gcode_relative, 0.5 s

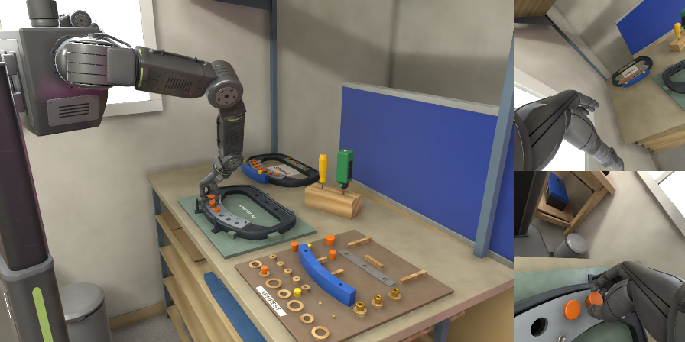R 461 -48 63, 15 2 -99, -38 92 -4, 19, tips 11 22 105, 21 52 106, 5 55 106, -9 36 47, -18 35 43. L 382 402 488, 1 0 -100, -100 0 -1, 81, tips 13 10 103, 18 -89 104, 3 -90 105, -11 -90 102, -24 -88 86. Base. Camera -247 -1087 609, 62 71 -33, 74 -67 -2

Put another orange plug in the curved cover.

T1 G91 G1 X3.0 Y2.1 Z-8.0 A-2.4 B5.9 C0.0 S3.6
T1 M100 (thumb) 1.0 -0.6 -0.2
T2 G91 G1 X-0.4 Y0.1 Z0.1
